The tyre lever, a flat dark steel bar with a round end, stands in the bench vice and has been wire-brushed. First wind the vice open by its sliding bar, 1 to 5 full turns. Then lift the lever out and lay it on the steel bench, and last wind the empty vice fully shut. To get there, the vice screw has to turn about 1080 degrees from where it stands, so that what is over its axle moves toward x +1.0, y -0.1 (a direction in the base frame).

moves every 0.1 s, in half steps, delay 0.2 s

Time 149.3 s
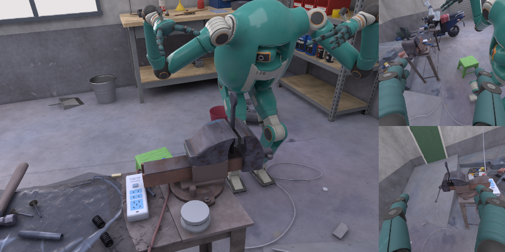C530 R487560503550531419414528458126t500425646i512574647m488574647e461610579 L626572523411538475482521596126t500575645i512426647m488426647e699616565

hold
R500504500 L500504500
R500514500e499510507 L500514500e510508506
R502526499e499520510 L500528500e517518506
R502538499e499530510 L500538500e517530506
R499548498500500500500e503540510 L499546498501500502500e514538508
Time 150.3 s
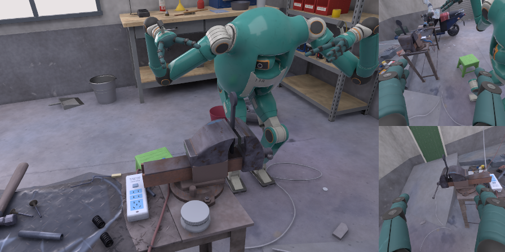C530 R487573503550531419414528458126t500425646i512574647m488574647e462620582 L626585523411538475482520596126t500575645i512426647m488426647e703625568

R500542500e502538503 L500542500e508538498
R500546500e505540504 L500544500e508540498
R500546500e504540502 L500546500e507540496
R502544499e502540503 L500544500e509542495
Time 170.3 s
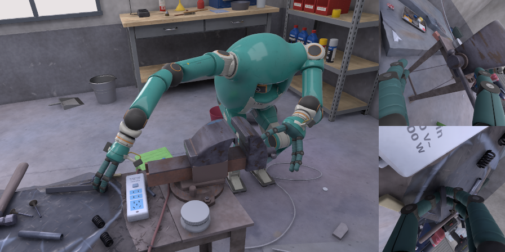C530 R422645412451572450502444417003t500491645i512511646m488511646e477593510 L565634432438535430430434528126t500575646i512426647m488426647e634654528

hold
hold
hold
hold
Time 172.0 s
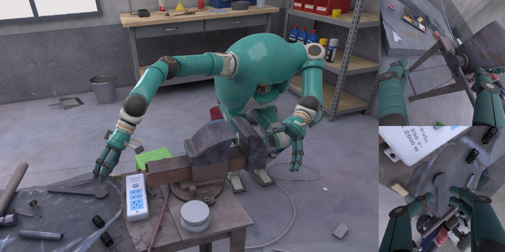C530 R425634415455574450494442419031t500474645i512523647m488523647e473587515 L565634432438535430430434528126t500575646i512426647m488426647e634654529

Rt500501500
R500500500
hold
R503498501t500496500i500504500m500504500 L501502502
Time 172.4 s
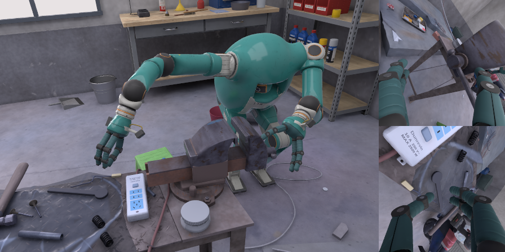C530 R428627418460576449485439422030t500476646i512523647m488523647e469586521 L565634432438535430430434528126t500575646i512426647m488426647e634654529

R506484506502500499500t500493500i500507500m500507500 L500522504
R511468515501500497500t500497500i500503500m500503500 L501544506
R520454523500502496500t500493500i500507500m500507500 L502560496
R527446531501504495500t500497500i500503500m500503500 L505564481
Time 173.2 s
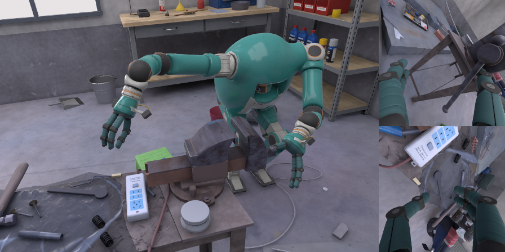C530 R435615425462578450481441422047t500467646i512532647m488531647e465586526 L566649429438535430431434529126t500577645i512426647m488426647e636658531

R548450548502504492500t500490500i500510500m500510500 L515446441e491430457
R552452551502504492500t500497500i500503500m500503500 L511422466t500495502e491444468
R553454553501504495500t500490500i500510500m500510500 L498412504
R550458552501504495500t500497500i500504500m500504500 L485420538t500503499
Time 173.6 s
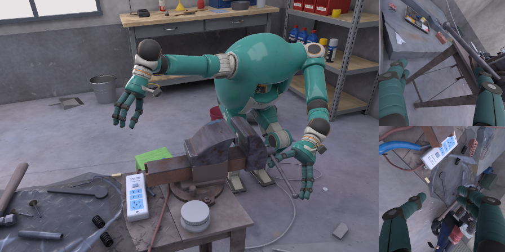C530 R446602437466581452475443422065t500458646i512540647m488540647e462588531 L569646414438536430430435529126t500572646i512426647m488426647e636645522

R546464548503504494500t500491500i500510500m500510500 L476446567t500507497
R543470542503502494500t500496499i500504499m500505499e500490504 L470480581t500511496
R535476533501502495500t500493499i500507499m500507499 L473524573t500512495
R525484523t500496500m500504500 L482556554t500509496
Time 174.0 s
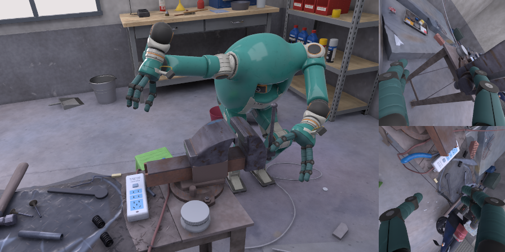C530 R457593447468582453471445422080t500451646i512548648m488548647e461589532 L568634422439535429430434528125t500568648i512426647m488426647e636645522

R513492511t500497500 L494574517t500502500e498542533
L501576486t500498501e499518514
L509558451t500495502e502486487
L517532428t500494503e503456464
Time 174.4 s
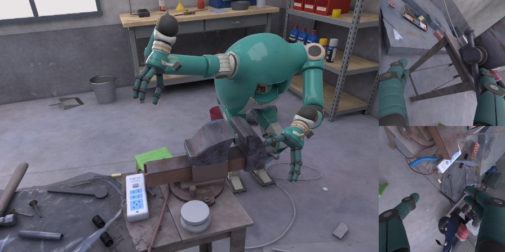C530 R461590451469583454470445422089t500446645i512552647m488553647e460588533 L565644431438535429430434528126t500580643i512426647m488426647e636657530

L520490422e498432453
L519454432t500495502
L511424459t500497501
L503410489
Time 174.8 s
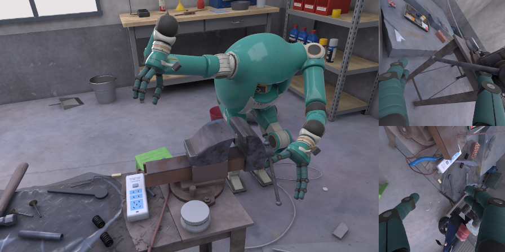C530 R461590451469583454469445422090t500446645i512553647m488553647e460588533 L567652418438536430430435529126t500576645i512426647m488426647e636650525

L490416527t500503499
L479434556t500506498
L474472575t500510496e495548528
L472508580t500512495e492562539
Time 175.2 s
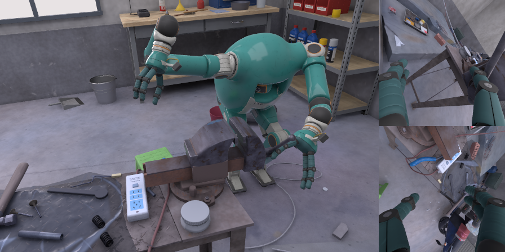C530 R461590451469583454469446422090t500446645i512553647m488553647e460588533 L568636417439535429430435528123t500566649i512426647m488426647e637642520

R500500500 L480546562t500510496e496562541
L490570531t500505498e500550537
L501574493t500499500e502526520
L507568464t500496501
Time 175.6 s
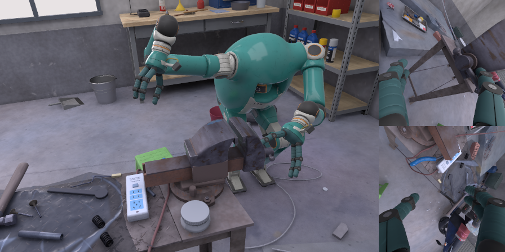C530 R461590451469583454469446422090t500446645i512553647m488553647e460588533 L564640430438535429430434528126t500578644i512426647m488426647e636653527

L514540437t500495502
L516508424
L517468428t500494503
L515438445
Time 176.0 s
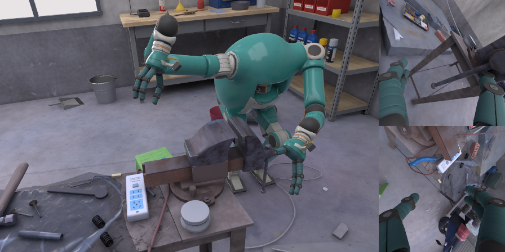C530 R461590451469583454469445422090t500446645i512553647m488553647e460588533 L565652422438535430430434529126t500578644i512426647m488426647e636654527

L508418477t500495503
L494412513
L481428548t500504499e499514507
L476452571t500509496e497540523
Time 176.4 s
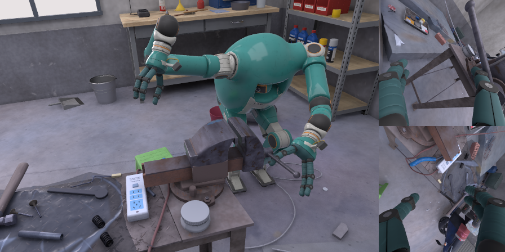C530 R461590451469583454469446422090t500446645i512553647m488553647e460588533 L568643413438536430430435529126t500569648i512426647m488426647e637641520

L474494579t500512495e496558534
L476532571t500512494e498562540
L487564542t500508496e500556537
L494576510t500504498e501538527
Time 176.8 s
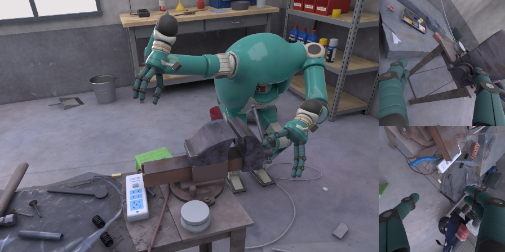C530 R461590451469583454469445422090t500446645i512553647m488553647e460588533 L564636427438535429430434528126t500574646i512426647m488426647e637648523

L505572472e502508503
L511552443t500498501
L517516426t500496502
L521482424t500494503
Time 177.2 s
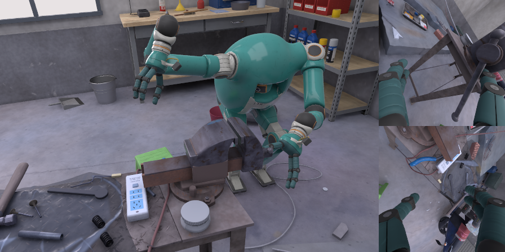C530 R461590451469583454469445422090t500446645i512553647m488553647e460588533 L563650427438535430430434529126t500581642i512426647m488426647e637656529

L516446440t500493503
L511422464t500493503
L499412498t500496502
L487416533t500501500
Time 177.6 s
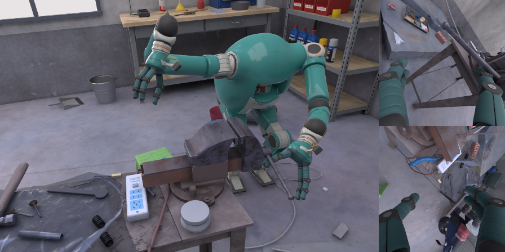C530 R461590451469583454469446422090t500446645i512553647m488553647e460588533 L566647414438536430430435529126t500574646i512426647m488426647e636643521

L477444564t500506498e500530516
L472476580t500510496e496552530
L472518576t500512495e496562537
L482552554t500510496e498560538
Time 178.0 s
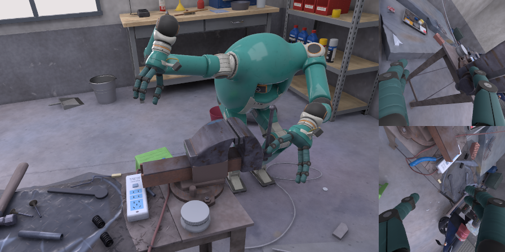C530 R461590451469583454469446422090t500446645i512553647m488553647e460588533 L565635421439535429430434528124t500567649i512426647m488426647e638642520

L495572519t500503499
L502574487t500499501
L508562454t500496502
L515534429t500495502
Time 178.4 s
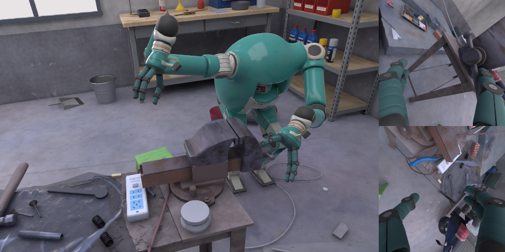C530 R461590451469583454469445422090t500446645i512553647m488553647e460588533 L562645430438535430431434528126t500579644i512426647m488426647e638654528

L518492423t500494502
L519458429t500494502
L514430455
L504412484
